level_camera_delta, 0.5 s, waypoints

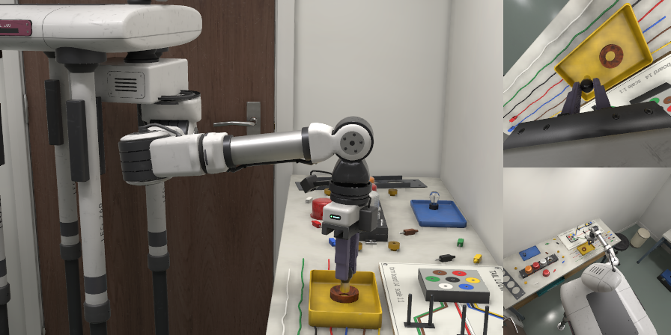R 158 444 1091, -2 100 -1, 51 1 86, 23. Base. Camera 1389, 0 24 97, 100 0 0

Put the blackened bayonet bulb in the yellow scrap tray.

R501533500500500499494
